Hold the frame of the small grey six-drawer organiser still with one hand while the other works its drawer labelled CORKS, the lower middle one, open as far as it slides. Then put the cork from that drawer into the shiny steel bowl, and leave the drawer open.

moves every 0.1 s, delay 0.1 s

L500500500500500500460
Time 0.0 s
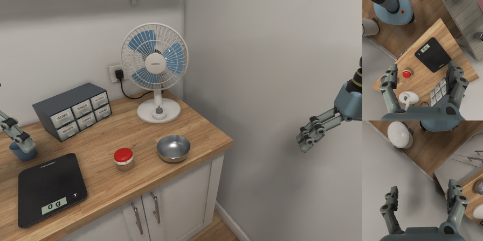C536 R581575325499600501402499520104e567545251 L417565316501600500402501521104e380532249

L500498504502501501460
L499495510505502502460
L499491520508504503500
L498488530512505505500
L498485538514505507500
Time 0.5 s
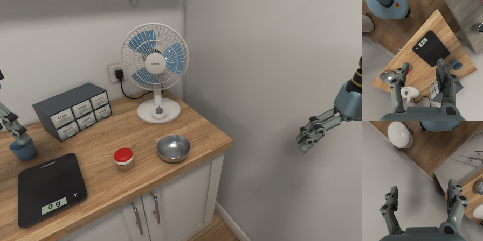C536 R581575325499600501402499520104e567545251 L416562323497600509403495525062e382533251

L498483541515505508500
L498482543515505510500
L497480545514504512500
L498479546514503513500
L498479547513502514500
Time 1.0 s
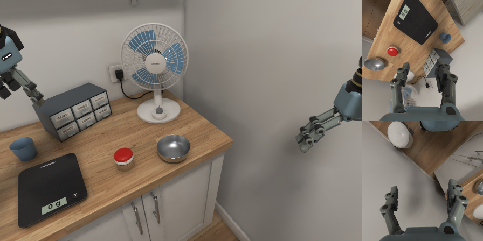C536 R581575325499600501402499519104e567545251 L415552346483592535408472529062e396540261

L498478546511501515500
L498477546510501516500
L498478546509501517500
R500499499 L498478545508500518500
L498479543507500518500
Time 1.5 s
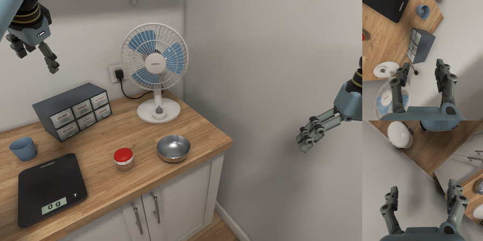C536 R581575325499600501402499519104e567545251 L414541372460576551421443523062e419541276

L499479541505500519500
L499480539503500519500
L499480538502500519500
L499481537501500519500
L500482535500500518500
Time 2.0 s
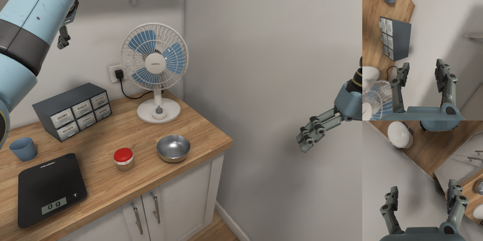C536 R581574325499600501402499519104e567545251 L412530394437556554445419520062e436532290

L501484531500501517500
L501487525499501515500
L501491518499501511500
L500494511499501506500
L500497505500501503500
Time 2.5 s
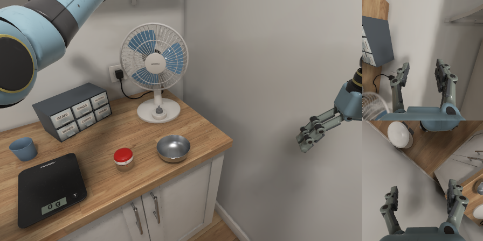C536 R581574325499600501402499519104e567545251 L413524408425539553468408522062e445518300

hold
L500500500
hold
hold
R500501500 L500500499
R500504500e500504500 L500503499e500504500
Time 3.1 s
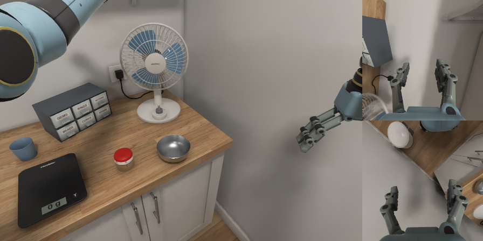C536 R581575325499600501402499519104e567545251 L413523409424538554469407522062e445517301

R500508499e500509500 L500508499e500508501
R500512499e500513500 L500512500e500512501
R500515500e500516500 L500515500e500515501
R500518500e500519500 L500518499e500519500
R500521500e500521499 L500522499e500521500
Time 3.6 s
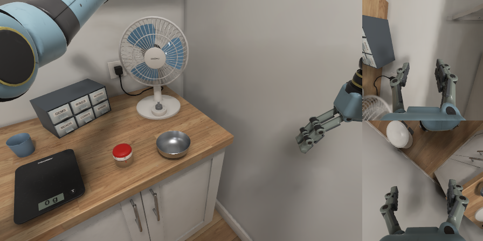C536 R581575325499600501402499520104e567544251 L413523409424538554469407522062e445516301

R500525499e500522498 L500525500e500521500
R500524499e500522498 L500524500e500521500
R500522500e500521499 L500521499e500521500
R500519500e500520500 L500518499e500520500
R500518499e500520500 L500518499e500520500
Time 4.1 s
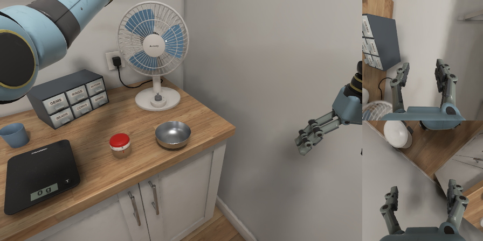C536 R581577325499600501402499520104e567544250 L413525409424538554469407522062e445516300

R500519499e500520500 L500519499e500520500
R500519500e500520500 L499520499e500520500
R500518500e500520500 L499518500e500519501
R500520500e500521500 L500519500e500520501
R500520499e500521500 L500519499e501521501
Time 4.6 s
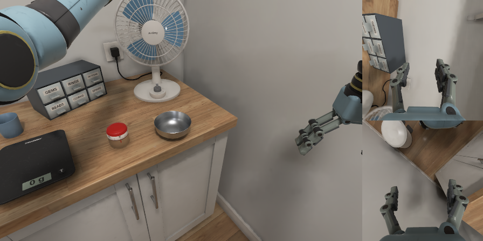C536 R581576325499600501402499520104e567544250 L412525409424538554469407522062e445517300

R500521499e500521500 L500521499e500521500
R499521499e500521500 L500520500e500520500
R499521499e500521500 L500520500e500520501
R500520500e500520500 L500519499e500521501
R500520499e500520501 L500518499e500521500
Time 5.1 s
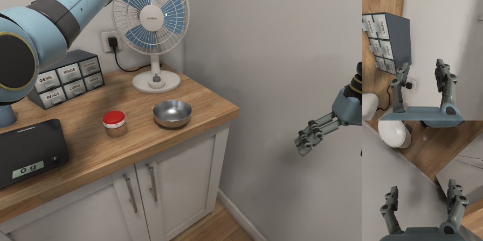C536 R581577325499600501402499520104e567544250 L412525409424538554469407522062e445517301

R500522499499500500500e500521500 L500520499e500521501
R500522499e500521500 L500520500e500521501
R500521499e500521500 L500519500e500521501
R500522499e500521500 L500518499e500521501
R500522498e500521500 L500518499e500521501
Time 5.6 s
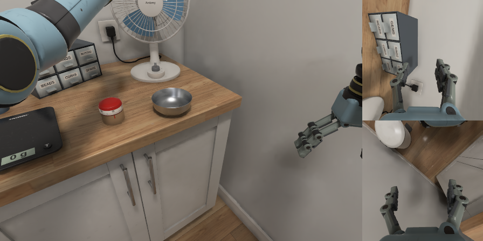C536 R581578324499600500402499520104e567545250 L412525409424538554469407522062e445518300

R499522498499500500500e500521500 L500520500e500521501
R499522499e500521501 L500520500e500521501
R500522499e501521501 L500519499e500522501
R500523498499500501500e501521500 L500519499e500522501
R500524498e501521500 L500519499e500522501
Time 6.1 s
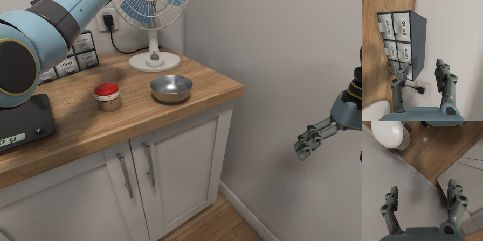C536 R581579323499600498402499520104e567545249 L412525408424538554469407522062e445518300

R500523499499500500500e500521500 L499519500e500521501
R500522499e499521500 L499519500e500521501
R499522498499500500500e499521500 L500518499e500521501
R499522498e500521500 L500517499e500522501
R500520498e500521500 L500515499e500521502
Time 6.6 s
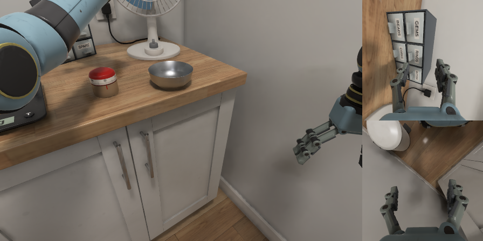C536 R581581322499600496402499520104e567546249 L412524408424538554469407522062e445519300

R500515499499500500500e501520501 L500512500e500519502
R500510499e500513502 L500507500e500513502
R499505499e500506500 L500503499e500506501
hold
R500501499
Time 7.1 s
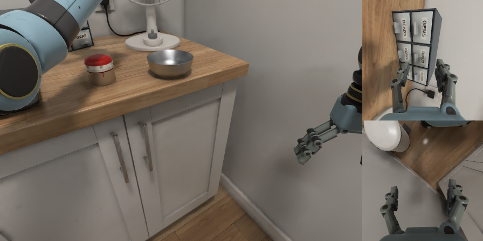C536 R581580322499600495402499520104e567547249 L412522408424538554469407522062e445521301

L500501500
hold
hold
L493504504
L486508509
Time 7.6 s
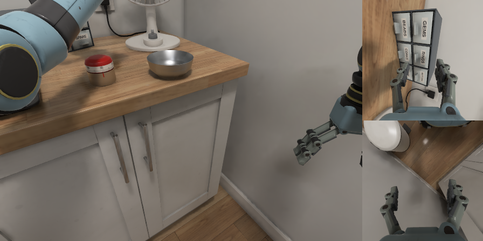C536 R581581322499600495402499520104e567547249 L412522408425538554469407522062e445521301

L483509512
L485507511
L487505508
L489503507
L491502506
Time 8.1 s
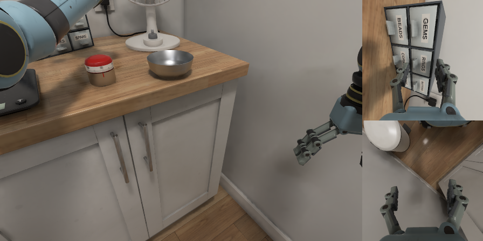C536 R581581322499600495402499520104e567547249 L404526414424537553470407522062e441516304

L493500505
L496500502
hold
hold
L500499500500500500460
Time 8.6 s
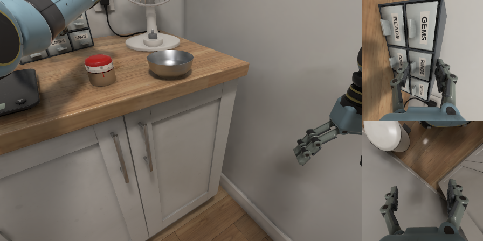C536 R581581322499600495402500520104e567547249 L401527416424537554469407522062e439513306

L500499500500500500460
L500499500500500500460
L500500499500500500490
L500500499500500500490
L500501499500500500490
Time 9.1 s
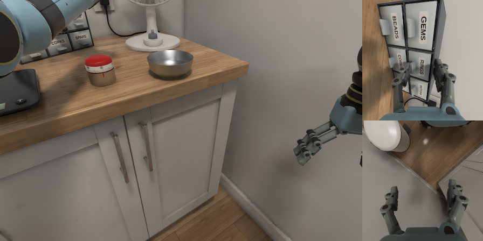C536 R581581322499600495402500520104e567547249 L401527416424537554470407521054e439513306

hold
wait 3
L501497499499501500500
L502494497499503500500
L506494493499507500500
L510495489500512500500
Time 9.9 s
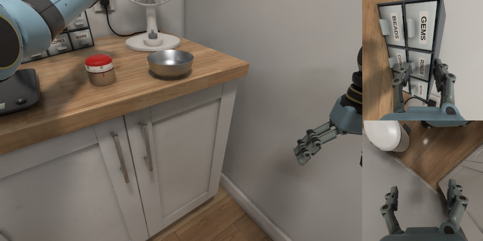C536 R581581322499600495402500520104e567547249 L402526415425537554470407522054e439514305

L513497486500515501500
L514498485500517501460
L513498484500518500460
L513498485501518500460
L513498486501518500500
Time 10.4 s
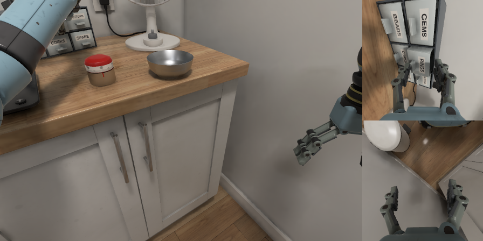C536 R581581322498600495402499520104e567547249 L408525408444538574477408530056e431532292

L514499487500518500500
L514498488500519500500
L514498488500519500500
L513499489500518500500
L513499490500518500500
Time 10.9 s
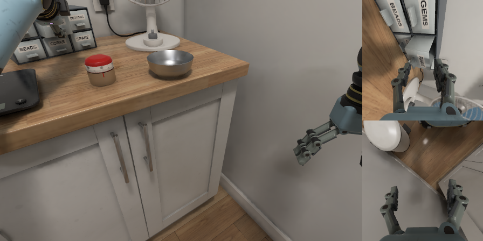C536 R581581322498600495402499520104e567547249 L416525401472537589489407536055e419539280

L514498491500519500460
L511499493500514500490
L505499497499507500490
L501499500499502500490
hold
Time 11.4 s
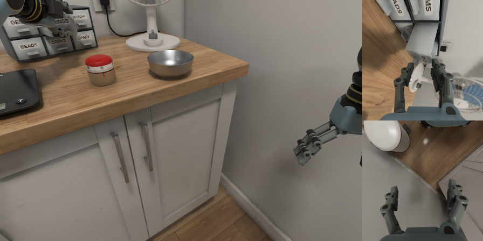C536 R581581322499600495402500520104e567547249 L422525397495537593498407537043e408539274

hold
L500502499500500500510
L500504499500500500522
L500503500
L500501500
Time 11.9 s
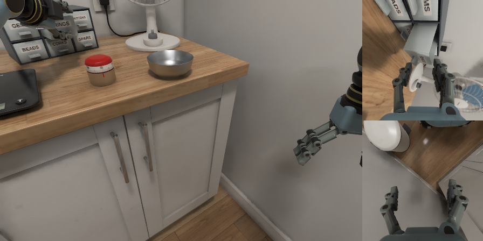C536 R581581322499600495402500520104e567547249 L422526397496536593496407536056e408540273

L500501500500497500500
L500501500500493500500
L500500500499488500500
L498500500499484501500
L498499500500482501500
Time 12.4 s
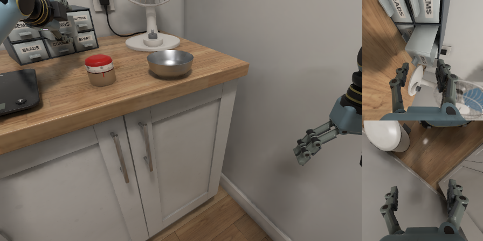C536 R581581322499600495402500520104e567547249 L422527397486537592493407536065e414541275

L499500500500481500500
L499500500500480500500
L498500500500480501500
L498499500500480501500
L499499499499480500500
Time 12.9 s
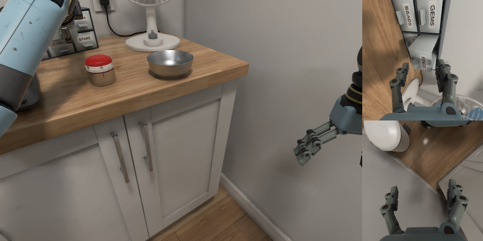C536 R581581322499600495402500520104e567547249 L420527398456537582481407532065e432541281

L499500499499482500500
L498499500500485501500
L495499503500490501500
L493499507500495500500
L489500510
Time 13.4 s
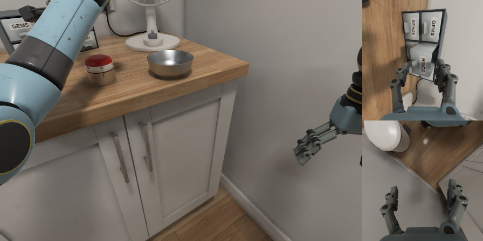C536 R581581322499600495402500520104e567547249 L419527398434537565473407526065e444536288

L487500511
L485499513500500500500
L484499514
L486499512
L489499509
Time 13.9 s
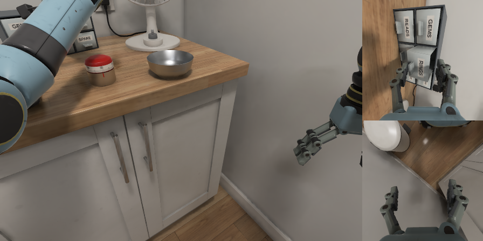C536 R581581322499600495402500520104e567547249 L412527405433537564473407526065e440530294

hold
L499500501
hold
hold
hold
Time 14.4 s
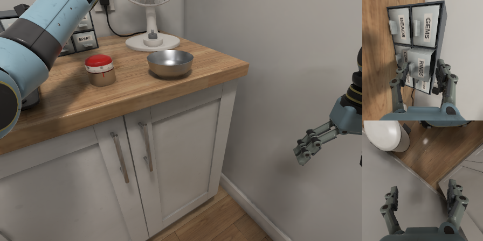C536 R581581322499600495402500520104e567547249 L409527408433537564473407526065e438528295

L500499499
L497499501
L493499505500499500500
L491499506
L493499505500499500500
L495499504
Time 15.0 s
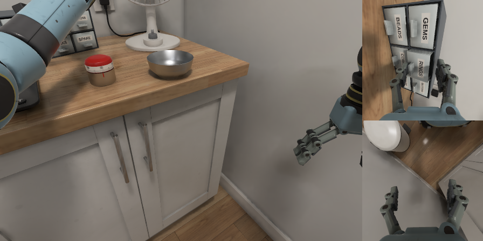C536 R581581322499600495402500520104e567547249 L406527410432537563473407526065e437526297

L495499504
L496499503
hold
L500499500
L500500500500500500460
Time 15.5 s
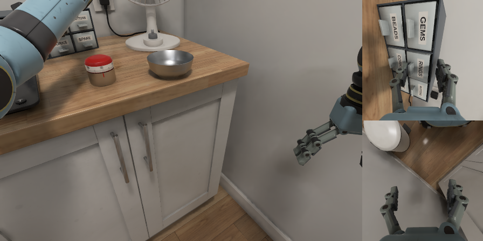C536 R581581322499600495402500520104e567547249 L405526411432537563473407525065e436524298

L500500500500500500460
L500500499500500500460
L500499499500500500460
L500499499500500500490
L501500499499500499490
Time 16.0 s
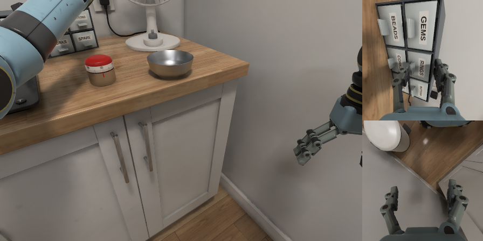C536 R581581322499600495402500520104e567547249 L404526412431536563474407524055e436524298

L501502499498500498490
L501501499498500498500
hold
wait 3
L501497499498501498500
L502494498498502498500
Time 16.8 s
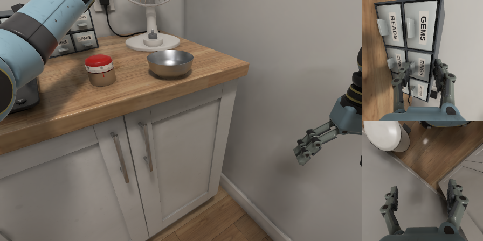C536 R581581322499600495402500520104e567547249 L404526412431535564474406524054e436525298

L505494495498506498500
L508496491500510500500
L509498489501512501500
L510497489500512500500
L510497490500512500500
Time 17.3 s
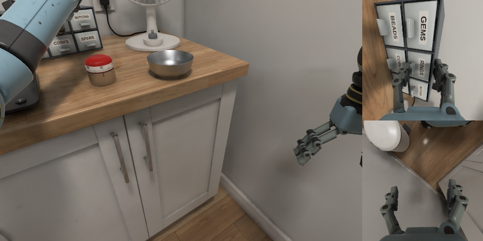C536 R581581322499600495402499520104e567547249 L407525409440538570475407529054e432531292

L510498491501512501500
L508498492501510501500
L506497494500507500500
L504497496500505500500
L503498497500504500500
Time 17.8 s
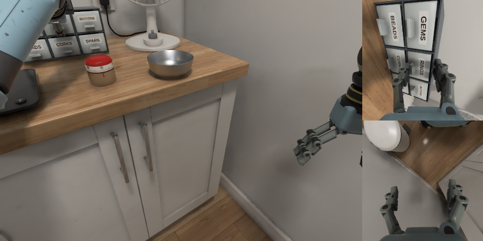C536 R581581322499600495402499520104e567547249 L412525404456538582482407533054e426537285

hold
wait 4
L500498499
hold
hold
L502498497501503501500
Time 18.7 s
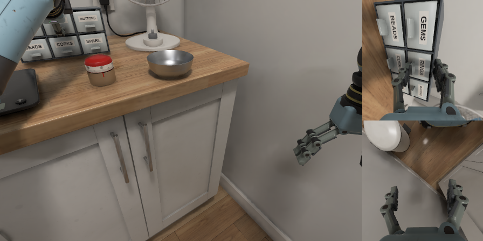C536 R581581322499600495402500520104e567547249 L413525403460538583483407534054e425537284

L505497495502506501500
L509497492502510501500
L512496490502514501500
L514497490502516501500
L515497490502517501500
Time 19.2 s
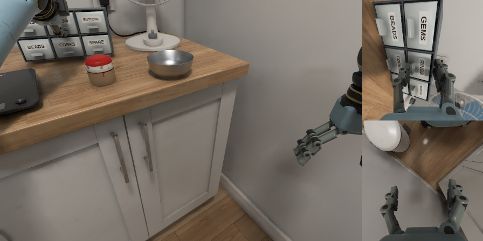C536 R581581322499600495402499520104e567547249 L418524400476536590490407534053e419540279

L516498491501518501500
L516498491500518500490
L515498492500517500500
L516499494501517500500
L517499495501517500500
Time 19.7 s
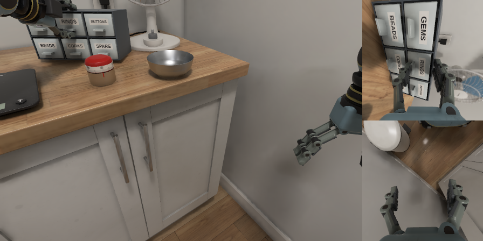C536 R581581322499600495402499520104e567547249 L425524396504535594501406535052e406539273

L517499495500517500500
L517498496500517500500
L517499497500517500500
L518499499500517500500
L519499500500517500500
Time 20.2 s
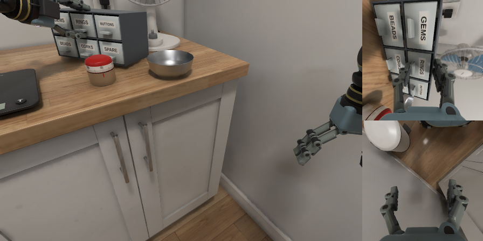C536 R581581322499600495402500520104e567547249 L436524394538535586514406532052e399536272

L519499500500517500500
L519499500500516500500
L517499501500514500500
L514500501500511500500
L509502501500507500500
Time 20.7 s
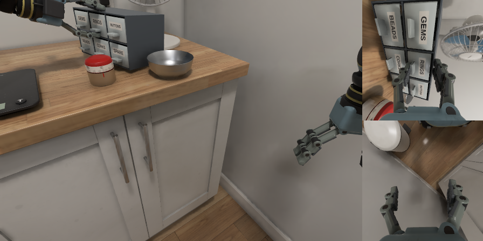C536 R581581322499600495402500520104e567547249 L445524394561534572522406526052e402532279

L505505500
L501504499499501501500
hold
hold
L501506500498501502515
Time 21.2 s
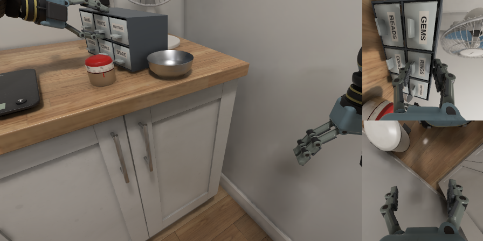C536 R581581322499600495402500520104e567547249 L448525394565532569522405523052e404532280

R500499500500500500460 L499508499
R496497504501498501460 L494506494
R491493508503495502460 L490502488499499500479
R485488512506491504460 L489500488499496496500
R480484516508488505460 L492499492498493492500
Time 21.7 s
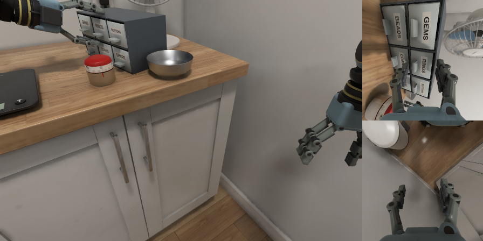C536 R578579324496600498401497514072e566547250 L445527391565533569522406525059e401533277

R478482520509487506460 L495501496496490489500
R476481521509487506464 L496504499495488487500
R476480521510487507500 L496505499493488485500
R476480521510488508500 L496508498490489484500
R476480521510488508500 L495510498488489484500
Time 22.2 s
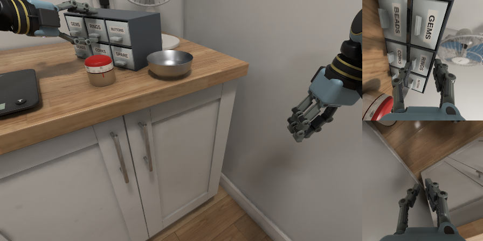C536 R565569335483598513402485488014e562544254 L443526390557523579499404529054e397536270

R475480522510488508500 L495511497486489483500
R475480522510489508500 L494515497484490483500
R474479523511489508500 L494519497482491483500
R474479524511489509500 L493523498480491484500
R473479525511490509500 L491528498478491484500
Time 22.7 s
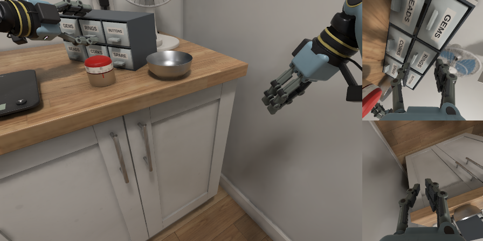C536 R552557347465590526410475463014e559540260 L442525389550522584471413540057e396538267

R472479526511491509500 L491537498476492486500
R472480526511492509500 L490542500474493487500
R507511497495503497500 L498506507501501501500
hold
R508509495496503497500 L500507507
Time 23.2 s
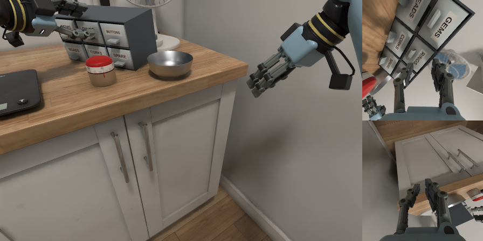C536 R547553351457586529415473455014e559537264 L441522387547520586462417541045e395537265

R501498499
L498507498
hold
hold
hold
